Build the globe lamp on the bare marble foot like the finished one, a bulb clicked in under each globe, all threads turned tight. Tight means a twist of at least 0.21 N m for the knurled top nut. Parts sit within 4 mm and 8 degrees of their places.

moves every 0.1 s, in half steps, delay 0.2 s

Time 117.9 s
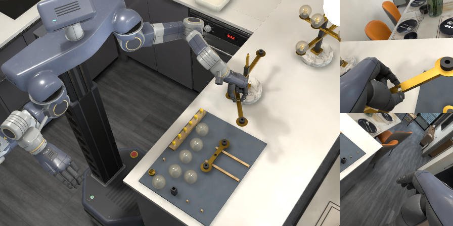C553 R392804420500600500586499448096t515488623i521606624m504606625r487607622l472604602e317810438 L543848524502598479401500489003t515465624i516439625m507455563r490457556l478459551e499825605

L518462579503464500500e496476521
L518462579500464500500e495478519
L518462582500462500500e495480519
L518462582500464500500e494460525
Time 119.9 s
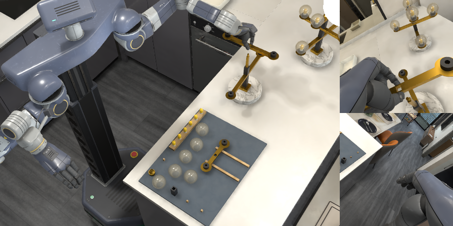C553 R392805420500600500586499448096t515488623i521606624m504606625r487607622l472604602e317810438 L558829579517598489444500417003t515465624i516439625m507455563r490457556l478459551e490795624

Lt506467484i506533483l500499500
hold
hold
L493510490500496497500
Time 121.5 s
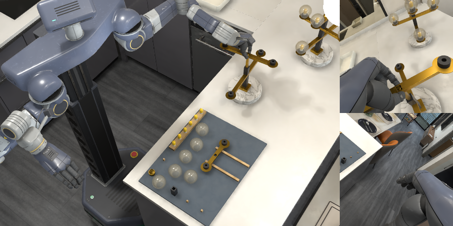C553 R392805420500600500586499448096t515488623i521606624m504606625r487607622l472604602e317810438 L557839575519598490447502415003t517465624i515439625m507455563r490457556l478458551e491801623

hold
L498500501t503470486i506531485e502492499
L498518501t503474489i505527488
L498538501t503477491i505524490
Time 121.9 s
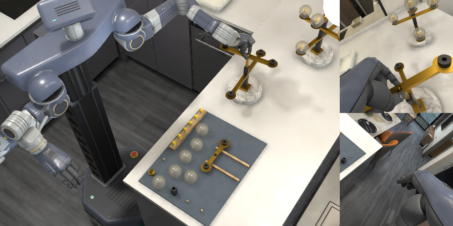C553 R392805420500600500586500448096t515488623i521606624m504606625r487607622l472604602e317810438 L557840575519598490447502415003t516465624i515439625m507455563r490457556l478458551e491801623

L498554501502498499500t503479492i504523491
L498560501t502480493i504521492
L498550501t502481493i504520492e499524498
L498534501499500498500i501520492e497510502
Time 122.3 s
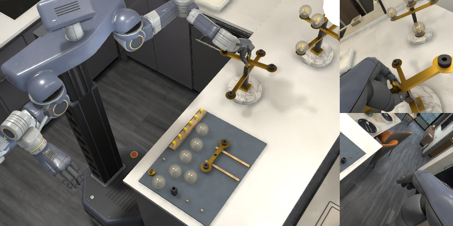C553 R392805420500600500586499448096t515488623i521606624m504606625r487607622l472604602e317810438 L557851576519598491447503415004t516466624i518439626m507455563r490457556l478458551e491807623

L498518501t503482494i501519493e498506501
Lt503483494
Lt503484495i502517494
Li503517494
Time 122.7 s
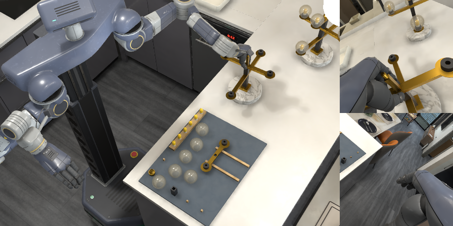C553 R392805420500600500586499448096t515488623i521606624m504606625r487607622l472604602e317810438 L557856575520598491447503415004t515466624i515439625m507455563r490457556l478458551e490809623

hold
L498500501500506500500
L498500501500510500500
L498500501500508500500
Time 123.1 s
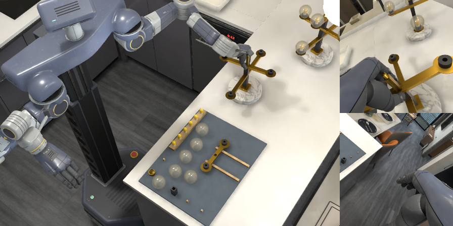C553 R392805420500600500586499448096t515488623i521606624m504606625r487607622l472604602e317810438 L557856575520598491447503415004t516466624i516439625m507455563r490457556l478458551e490809623

hold
hold
L498500501500502500500
hold
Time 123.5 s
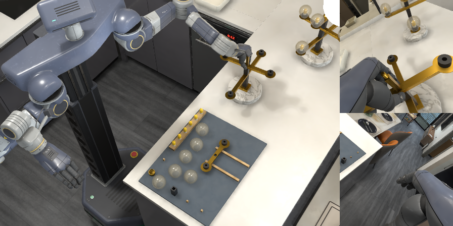C553 R392805420500600500586499448096t515488623i521606624m504606625r487607622l472604602e317810438 L557856575519598490443503418004t516466624i516439625m507455563r490457556l478458551e489809624

L498500501500502500500
hold
hold
Lt500492497i501509497
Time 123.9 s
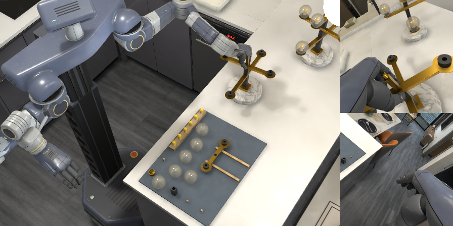C553 R392805420500600500586499448096t515488623i521606624m504606625r487607622l472604602e317810438 L557856575519598490442503419004t516466624i516439625m507455563r490457556l478458551e489809625

Lt499500500i500501500
Lt500501500i500499500
L497498502t500502500i500497500
Lt501503500i500496500
Lt500508500i500493500m500500502r500501502l500501501
Li500495500m500500504r500504504l501502505
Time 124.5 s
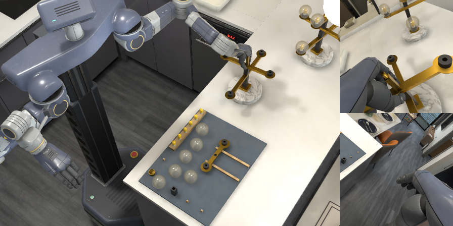C553 R392805420500600500586499448096t515488623i521606624m504606625r487607622l472604602e317810438 L557856575519598490442503419007t516468625i515437626m507455563r490457556l478458551e489809625

Lt499504500i500498500m500500506r500501505l500501503
Lm499500506r500501503l501501505
Lm499500505r500500502l501501504
Lm500501504r500500502
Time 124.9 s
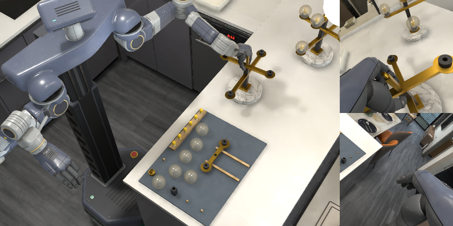C553 R392805420500600500586499448096t515488623i521606624m504606625r487607622l472604602e317810438 L557856576519598490442503419017t516476625i515431626m507455567r490460560l478460554e489809625

Lm500501503r500500502l500500502
L498482501m500500502r500500502
L498452501r500500502l500500501
L498424501m500500501r500500502e504462499
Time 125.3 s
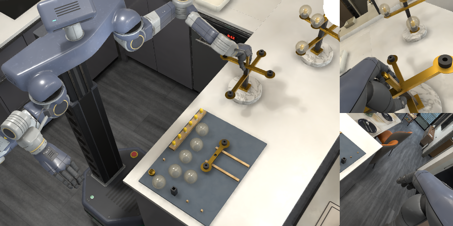C553 R392805420500600500586499448096t515488623i521606624m504606625r487607622l472604602e317810438 L557855576519598490442503419017t515476625i515431626m506457573r490459563l479460559e489808625

L497404500r500500502e508448497
L494400495500502500500e508448491
L488410484500506500500e505454494
L475440464500514500500t500501500i500499500e505462491
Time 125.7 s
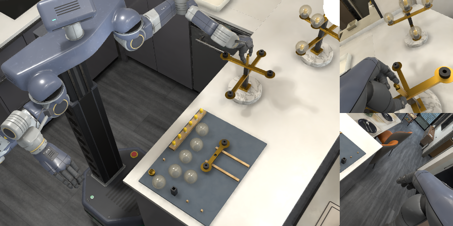C553 R392805420500600500586499448096t515488623i521606624m504606625r487607622l472604602e317810438 L557838575519598490442503419017t515476625i515431626m506457574r490460565l479461559e490799624

L457482435500522500500e507466487
L447514417500528500500e512480483
L444530414498530501500e517498479
L444534414498532501500e522510473
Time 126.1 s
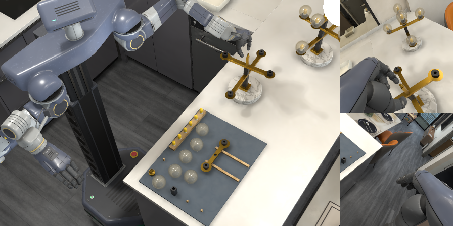C553 R392805420500600500586499448096t515488623i521606624m504606625r487607622l472604602e317810438 L552828567518598488434503425018t515476625i516430626m506457574r490460566l479461559e491792622

L445536416500532503500
L445536416501530502500
L445536416500530500500e531516456
L445534416498530501500e529510452
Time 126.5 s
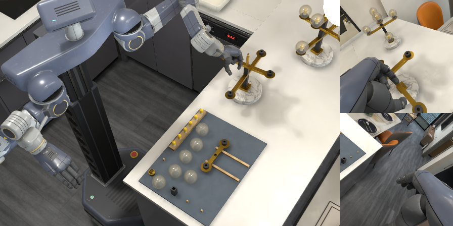C553 R392805420500600500586499448096t515488623i521606624m504606625r487607622l472604602e317810438 L538836546513598484417502445018t515476625i516430626m506457574r490460566l479461559e497795614

L445534416498530501500e530514444
L445534416498530501500e530518444
L445534416498532501500e527516436
L445536416500532500500e526520432
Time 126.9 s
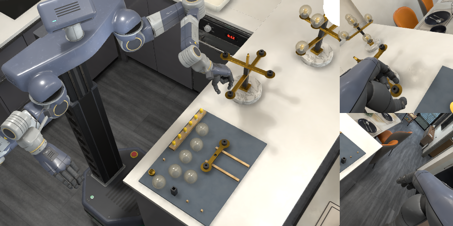C553 R392804420500600500586499448096t515488623i521606624m504606625r487607622l472604602e317810438 L526844527509598481406502465018t515476625i516430626m506457574r490460566l479461559e504798603

L447536415500530500500e524518426
Re503500498 L447534415498530501500e518518425
L445534416498530501500e514518426
L445534416498530501500e509526427
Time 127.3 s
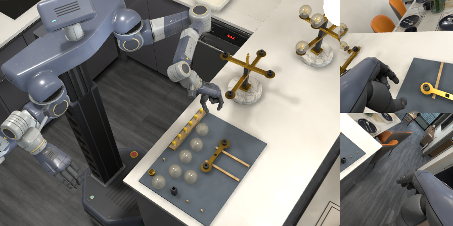C553 R392805420500600500586499448096t515488623i521606624m504606625r487607622l472604602e317810438 L515851510505598480401502485018t515476625i516430626m506457574r490460566l479461559e508800591

L445534416498530501500e504538426
L445536416500530500500e500532424
L447536417500530500500e495524425
L448534416498530501500e492520430
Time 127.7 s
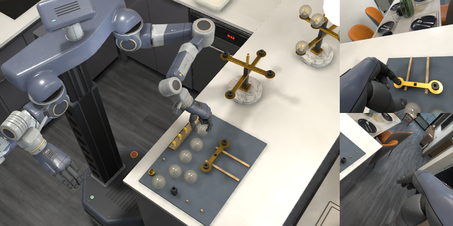C553 R392804420500600500586499448096t515488623i521606624m504606625r487607622l472604602e317810438 L503859491499598479400501508018t515476625i516430626m506457574r490460566l479461559e510806575

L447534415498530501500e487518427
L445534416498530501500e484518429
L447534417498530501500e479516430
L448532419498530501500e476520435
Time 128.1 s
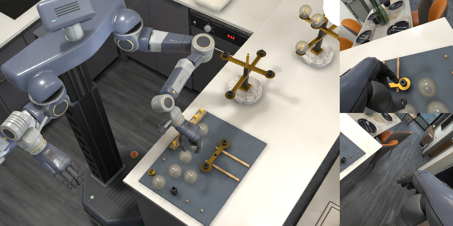C553 R392805420500600500586499448096t515488623i521606624m504606625r487607622l472604602e317810438 L491867472494598481405500530018t515476625i516430626m506457574r490460566l479461559e508811558

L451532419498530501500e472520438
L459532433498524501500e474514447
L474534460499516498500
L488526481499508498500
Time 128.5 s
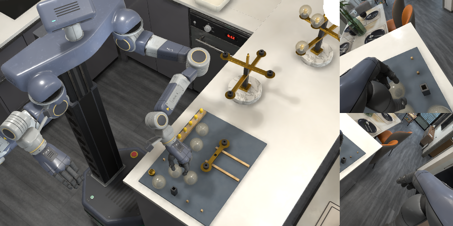C553 R392805420500600500586499448096t515488623i521606624m504606625r487607622l472604602e317810438 L479875453489598483414499551018t515477625i516430626m506457574r490460566l479461559e502815543

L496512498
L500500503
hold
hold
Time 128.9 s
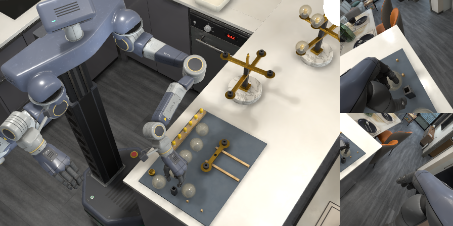C553 R392805420500600500586499448096t515488623i521606624m504606625r487607622l472604602e317810438 L475881447488598484418500558018t515477625i516430626m506457574r490460566l479461559e499817538

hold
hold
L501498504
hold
